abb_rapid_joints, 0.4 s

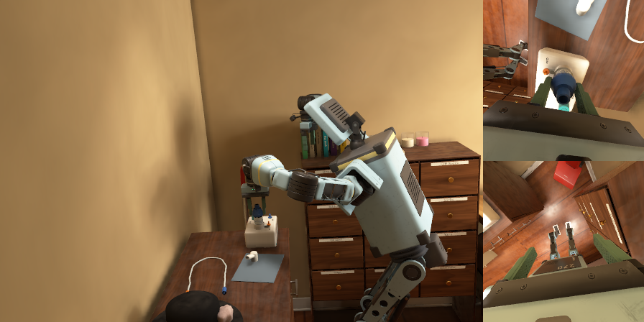R joints 153 27 -82 100 -49 107 -98, 353 -94 321, 0 0 -100, 0 -100 0, 110. L joints -21 116 57 106 110 -94 145, 445 379 148, -1 0 -100, 95 31 -1, 45. Torso joints 434. Base. Camera -314 1994 837, 43 -87 -25, -90 -42 -10
T_ROB_R: MoveAbsJ [153.1,26.9,-81.5,99.9,-48.9,107.1,-97.8], vmax, fine, tool0;
T_ROB_R: g_MoveTo 110.0;
T_ROB_L: MoveAbsJ [-21.3,115.7,57.3,106.0,110.1,-94.1,145.1], vmax, fine, tool0;
T_ROB_L: g_MoveTo 44.8;
Set_torso [434.2];
Set_base [0.0,0.0,0.0];

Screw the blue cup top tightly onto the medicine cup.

T_ROB_L: MoveAbsJ [-22.0,115.5,56.6,106.7,109.4,-92.7,145.3], vmax, fine, tool0;
T_ROB_L: g_MoveTo 40.9;
Set_base [0.1,-0.1,0.0];
